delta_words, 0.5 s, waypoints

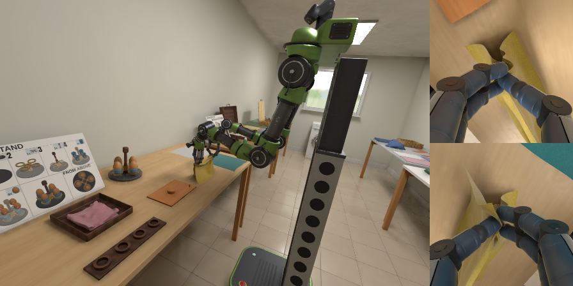R 37 452 1353, 0 100 0, 100 0 8, 0, tips 0 -9 145, 12 3 146, -12 4 146. L -60 443 1156, 0 100 0, -56 0 83, 0, tips 0 5 145, 12 -2 146, -12 -3 147. Base. Camera 1381, 3 26 97, 99 -11 0

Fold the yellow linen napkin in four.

R left 10 up 41 away 5 ccw 1 open 1t500523488i500482490m500482490 L left 8 up 35 away 3 cw 1t500476486i500518490m500521489 B500500500
